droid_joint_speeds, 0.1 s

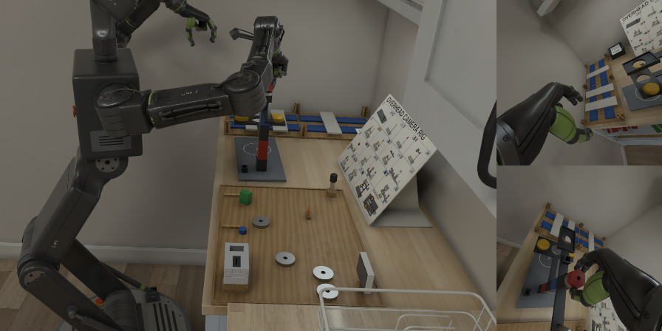R joints 104 23 -77 86 95 -75 9, 507 5 1190, 1 -4 -100, 56 83 -3, 34, tips 14 23 124, 25 73 125, 7 72 125, -10 40 61, -21 40 55. L joints 109 86 -60 123 87 -95 39, 372 378 1247, 17 2 -99, -98 -8 -17, 60, tips 15 -10 124, 24 -84 126, 6 -85 126, -10 -40 66, -21 -39 59. Torso joints 452. Base. Camera 5 -1378 1667, 28 84 -46, 96 -28 5

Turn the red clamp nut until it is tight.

[0.38, -0.18, -0.43, 0.40, -0.80, -0.39, 2.45, 0.80, 0.000, 0.000, 0.000, 0.000, 0.000, 0.000, 0.000, 0.000, 0.000, 0.001, 0.011, -0.015, -0.001, 0.005, -0.013, -0.01, 0.00, 0.00, 0.00, 0.00, 0.01, 0.00, 0.38, 0.000, 0.000, 0.000, 0.000, 0.000, 0.000, 0.000, 0.000, 0.000, 0.000, 0.000, 0.000, 0.000, 0.000, 0.000, 0.001, 0.000, 0.000, 0.00]
